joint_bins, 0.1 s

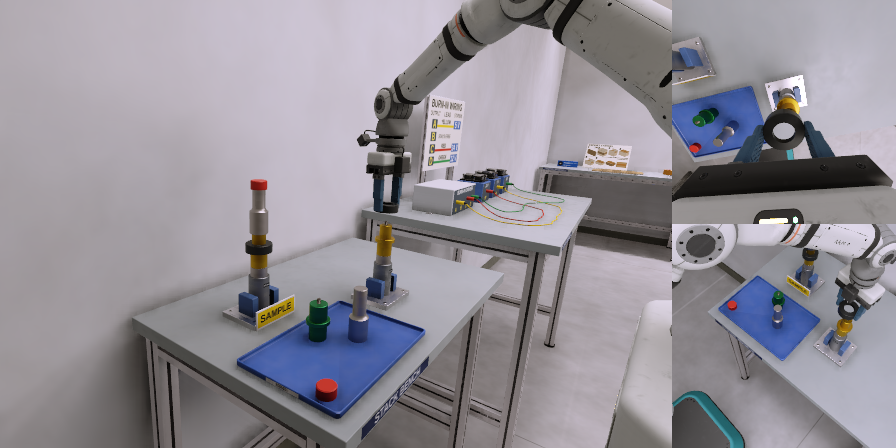R joints 21 48 73 0 61 -18, 672 -238 238, -2 1 -100, -5 -100 -1, 55. Torso joints 555. Base. Camera 170 548 417, 62 -75 -24, -76 -65 5

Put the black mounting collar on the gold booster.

128 130 127 128 128 123 105 128 128 128 128
